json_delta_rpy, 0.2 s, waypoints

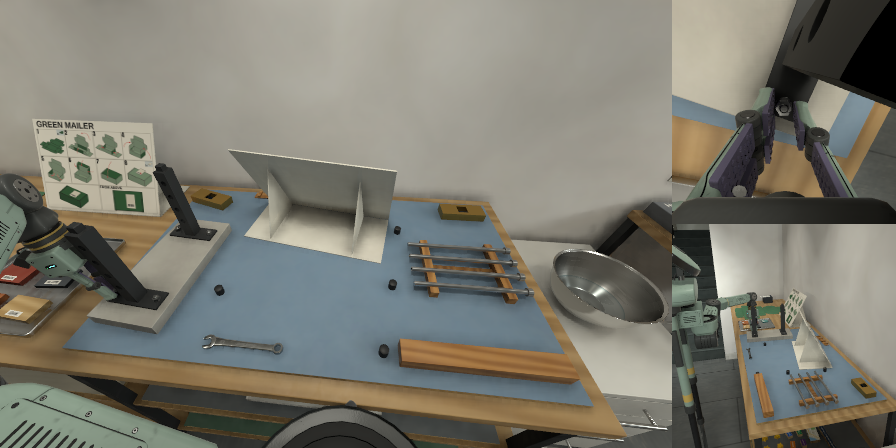R 563 525 68, -2 -18 -98, -97 -23 7, 17. Base. Camera 240 3 557, 75 3 -66, 3 -100 0

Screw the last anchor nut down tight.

{"arm": {"position": {"x": -1.3, "y": -1.4, "z": 0.2}, "rotation": {"roll": 2.0, "pitch": 4.6, "yaw": 26.9}}, "base": {"forward": -0.1, "left": -0.1, "turn_left": 0.0}}
